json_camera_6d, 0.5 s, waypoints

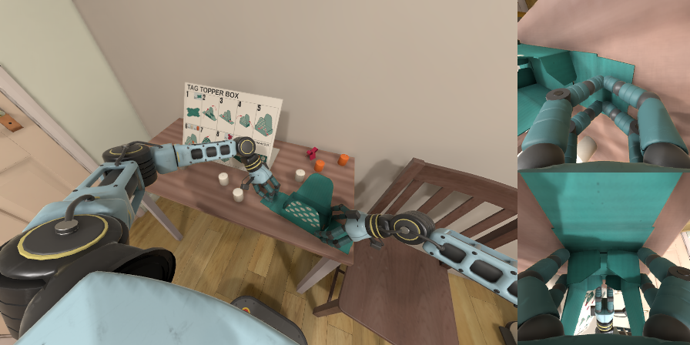R 226 172 568, -54 22 81, -57 61 -55, 79, tips 18 -48 131, 19 48 131, -19 51 131, -19 -51 131. L 50 89 661, 46 79 41, -68 2 73, 0, tips 19 5 130, 19 -5 131, -19 -7 131, -19 4 131. Base. Head 27 48. Camera 568, 0 -67 -74
{"right": {"position": [0.226, 0.172, 0.568], "rotation": [0.619, 0.760, 0.198, -0.574, 0.610, -0.546], "gripper": 0.079, "thumb": [0.018, -0.048, 0.131], "index": [0.019, 0.048, 0.131], "middle": [-0.019, 0.051, 0.131], "ring": [-0.019, -0.051, 0.131]}, "left": {"position": [0.050, 0.089, 0.661], "rotation": [-0.571, 0.614, -0.545, -0.679, 0.020, 0.734], "gripper": 0.000, "thumb": [0.019, 0.005, 0.130], "index": [0.019, -0.005, 0.131], "middle": [-0.019, -0.007, 0.131], "ring": [-0.019, 0.004, 0.131]}, "base": [0.000, 0.000, 0.000], "head": [0.480, 0.838]}

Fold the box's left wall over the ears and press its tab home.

{"right": {"position": [0.226, 0.171, 0.569], "rotation": [0.610, 0.764, 0.211, -0.574, 0.610, -0.546], "gripper": 0.080, "thumb": [0.018, -0.048, 0.131], "index": [0.019, 0.048, 0.131], "middle": [-0.019, 0.034, 0.131], "ring": [-0.019, -0.034, 0.132]}, "left": {"position": [0.025, 0.051, 0.646], "rotation": [-0.570, 0.611, -0.549, -0.589, 0.162, 0.792], "gripper": 0.028, "thumb": [0.019, 0.022, 0.131], "index": [0.019, -0.022, 0.131], "middle": [-0.019, -0.022, 0.131], "ring": [-0.019, 0.022, 0.131]}, "base": [0.000, 0.000, 0.000], "head": [0.480, 0.838]}
